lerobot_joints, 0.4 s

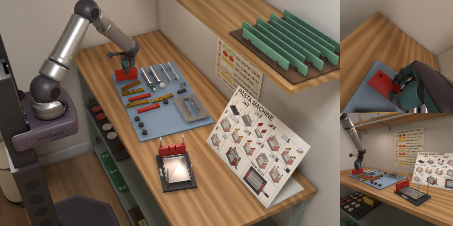R joints -31 54 -5 87 69 35 -110, 512 350 77, 0 0 -100, 15 99 0, 15, tips 17 33 124, 21 63 125, 4 62 125, -13 61 122, -28 59 110. Torso joints 794. Base. Camera -47 -1334 1290, 33 68 -65, 90 -44 -1
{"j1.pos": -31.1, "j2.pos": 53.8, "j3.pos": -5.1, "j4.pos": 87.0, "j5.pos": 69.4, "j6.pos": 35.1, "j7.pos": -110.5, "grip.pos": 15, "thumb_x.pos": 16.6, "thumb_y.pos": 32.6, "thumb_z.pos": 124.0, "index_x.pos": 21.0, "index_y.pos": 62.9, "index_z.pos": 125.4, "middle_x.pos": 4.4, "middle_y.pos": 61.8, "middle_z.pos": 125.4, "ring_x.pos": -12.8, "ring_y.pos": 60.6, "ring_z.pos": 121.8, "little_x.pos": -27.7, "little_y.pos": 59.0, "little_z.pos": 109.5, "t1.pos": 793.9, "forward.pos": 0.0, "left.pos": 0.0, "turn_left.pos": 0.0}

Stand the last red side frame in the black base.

{"j1.pos": -33.9, "j2.pos": 47.7, "j3.pos": -9.3, "j4.pos": 87.7, "j5.pos": 65.2, "j6.pos": 39.4, "j7.pos": -103.3, "grip.pos": 0, "thumb_x.pos": 15.9, "thumb_y.pos": 50.1, "thumb_z.pos": 117.9, "index_x.pos": 20.6, "index_y.pos": 52.6, "index_z.pos": 122.0, "middle_x.pos": 4.3, "middle_y.pos": 56.8, "middle_z.pos": 123.4, "ring_x.pos": -12.5, "ring_y.pos": 58.7, "ring_z.pos": 121.2, "little_x.pos": -27.5, "little_y.pos": 59.1, "little_z.pos": 109.4, "t1.pos": 794.1, "forward.pos": 0.0, "left.pos": 0.0, "turn_left.pos": 0.0}
